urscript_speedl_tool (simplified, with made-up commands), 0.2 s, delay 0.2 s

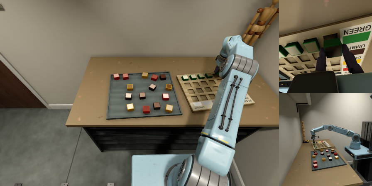R 510 595 673, 0 100 0, 99 0 14, 35. Base. Camera 662, 0 78 63, 100 0 0

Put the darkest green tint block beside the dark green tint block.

speedl(in_tool([0.001, -0.004, 0.047, 0.05, -0.04, 0.00]), a=5)
rq_move(255)
set_base([0.000, 0.000, 0.00])
